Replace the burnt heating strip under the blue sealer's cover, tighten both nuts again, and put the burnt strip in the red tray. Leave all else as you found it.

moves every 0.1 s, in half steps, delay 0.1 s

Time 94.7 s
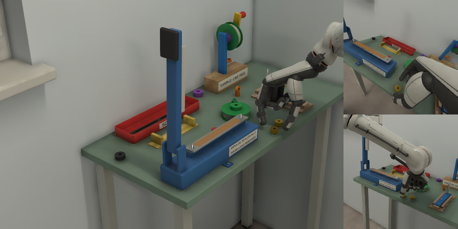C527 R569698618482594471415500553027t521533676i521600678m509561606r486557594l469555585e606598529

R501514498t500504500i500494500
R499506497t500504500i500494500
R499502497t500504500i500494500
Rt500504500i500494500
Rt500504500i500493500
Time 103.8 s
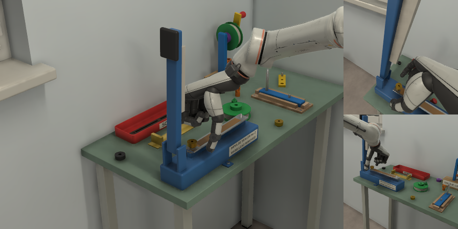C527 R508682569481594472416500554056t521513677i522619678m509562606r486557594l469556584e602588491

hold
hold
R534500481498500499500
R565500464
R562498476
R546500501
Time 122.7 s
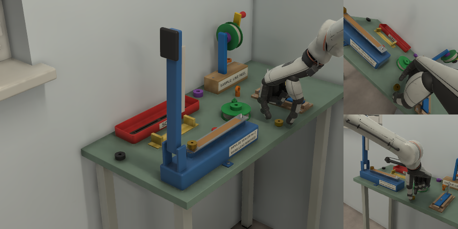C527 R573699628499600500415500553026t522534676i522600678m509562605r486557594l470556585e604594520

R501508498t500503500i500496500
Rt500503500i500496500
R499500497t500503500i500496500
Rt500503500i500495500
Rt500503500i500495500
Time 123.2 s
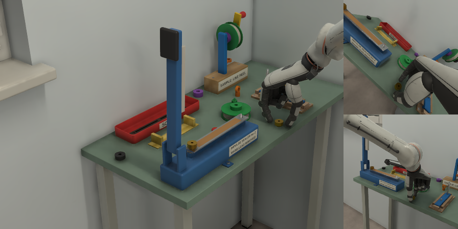C527 R573701628500600500415500553019t521538676i522595678m509562605r486557594l470556585e604594521

Rt500503500i500495500
Rt500503500i500494500
Rt500503501i500494500
Rt500503500i501493499
Rt500504500i501493500
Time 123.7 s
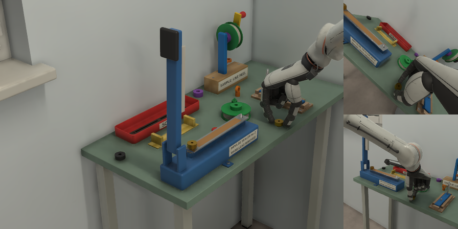C527 R573701628500600500415500553012t522542677i522589679m509562606r486557594l470556585e604594521

Rt500501500i500498500
Rt500505499i500495499m500500499r500500499l500500499
R500498500t501509498i501492497m500499495r500500496l500500496
R500496500t501511497i502490497l501500496
Ri501491497m500500495r500500496l501501496
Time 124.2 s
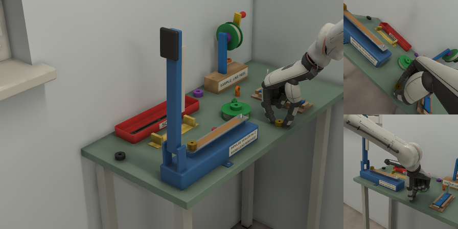C527 R573701628500600500415500553009t522543677i522586679m509562604r486557592l470556583e604594521

Rt500512497i501490497m500500495r500500496l501501496
Rr500501496
Rm500500496r500501496l500501497
Rt501511497m500500496r500501496l500501497
hold
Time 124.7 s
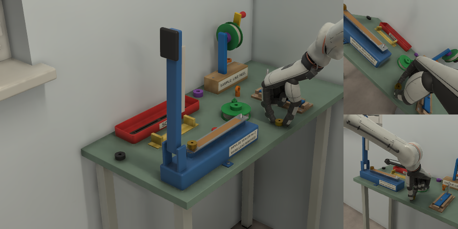C527 R573701628500600500415500553008t521544677i522585678m509562596r486558585l470557577e604594521

Rm500500496r499501497l500501497
hold
R499490497m500501496r499502498l500501498
R499472497
R499450497
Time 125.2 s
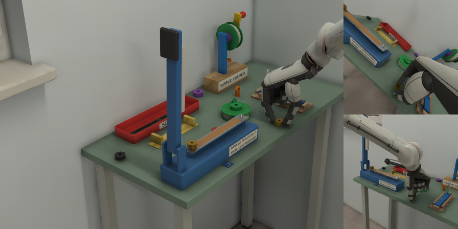C527 R573700628500600500415500553009t521544677i522586678m509563591r486559581l469559573e604594520

R495430497m500501499r500502498
R486416492
R473410482
R455428469
R434458455
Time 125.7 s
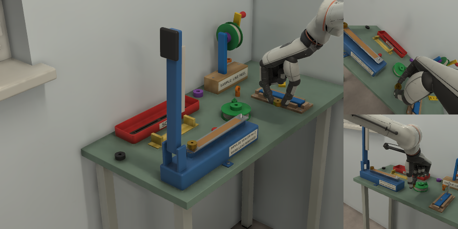C527 R570681626500600501415500553009t521544677i522586678m509564589r486561579l469559572e603592513

R422484448
R422496448
R432500454499500502500
R445500463
R461500472
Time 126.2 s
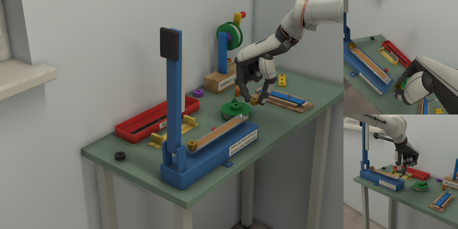C527 R551676614501600500415500553009t521544677i522586678m509564589r486561579l469559572e601589501

R471500478
R479504485
R484508491
R492508493
hold
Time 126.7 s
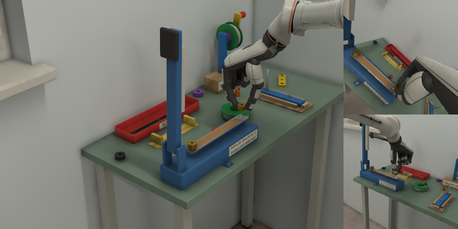C527 R543677608500600500415500553009t521544677i522586678m509564589r486561579l469559572e601589498

hold
hold
hold
R500500500
hold
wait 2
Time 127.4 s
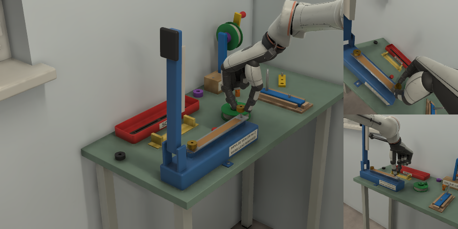C527 R542678608500600500415500553009t521544677i522586678m509564589r486561579l469559572e601589499

R501500498
R502504497t502511498
R502506497
R501506498
R499506497
R499506497
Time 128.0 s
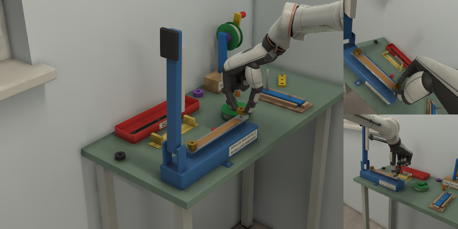C527 R543679608500600500415500553009t522544677i522585678m509564589r486561579l469559572e601589498

R500508500
R500508500
R501508498
R501506498
R501504498
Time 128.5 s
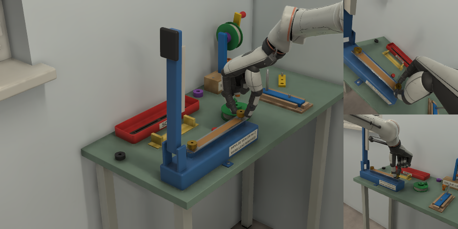C527 R543682608500600500415500553009t522544677i522586678m509564589r486561579l469559572e600589499

hold
R501498498
hold
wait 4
R499502497500516500500
R499504497500532500500
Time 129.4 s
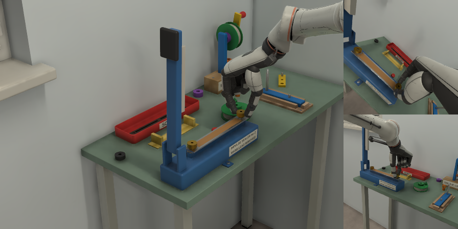C527 R543682608500600500416500555009t522545677i522586678m509564589r486561579l469559572e601589498

R499504497500536500500
R501506498500538500500
R501506498501538498500
R499504497501538498500
R499504497501538498500
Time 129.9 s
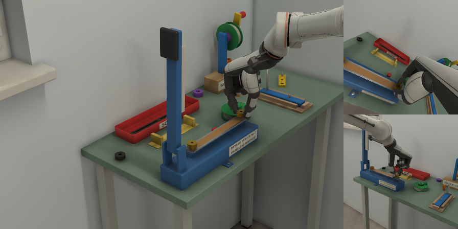C527 R543682608500600499440500580009t522545677i522586678m509564589r486561579l469559572e602588492

R501504498501538498500
R501504498501538498500
R499504497501534498500
R498504499501522498500
hold
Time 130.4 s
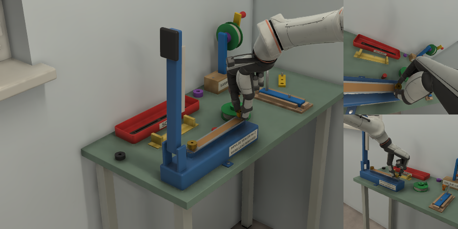C527 R543682608500600500470500595009t521545677i522586678m509564589r486561579l469559572e603588490

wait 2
Rt501506499i501495499
R501502498t499500500i500499500
Rt500499500i500501500
Rt500498500i500501500
Ri500502500
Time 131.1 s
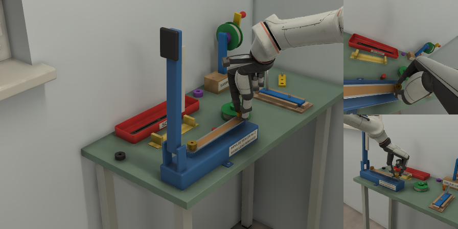C527 R543682608500600500472500596011t521543677i522587679m509564589r486561579l469559572e603588490

R500500500500498500500t500497500i499502500
R499498497500486500500t500493499i499509499m500497504r500498505l501498504
R501496498500474500500t500489499i499513499m500499505l500498504
R501496498499470502500t501485500i500516500m500499511r500498510l501496505
R500498500499470502500t500484500i500516500m500501507r500498507l501498506
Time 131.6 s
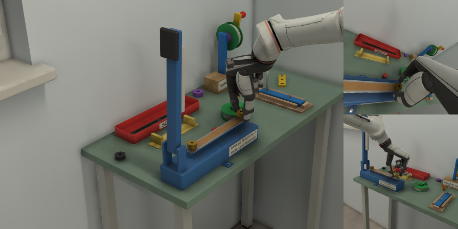C527 R543682608501600500459500591026t521533676i521599678m509562594r486559584l469557576e603588490

R500500500499468502500t500483500i500517500m500500509r500500505l501499505
R500500500500468500500i500513500r500500503l500501504
R500500500500468500500m500499504r500500503l501500503
R500498500499470502500
R502498501499470502500m500500501r500499502l501500502
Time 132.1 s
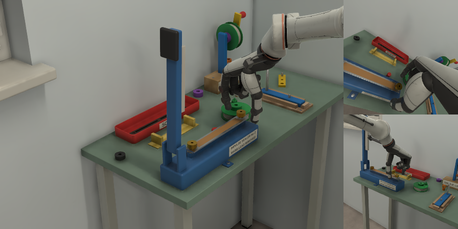C527 R543682608501600500436501577055t521514677i521619678m509562604r486558592l470555583e602589493

R500500500499470502500
R500500500499468502500
R500498500499470502500
R502498501500482500500
R501500498
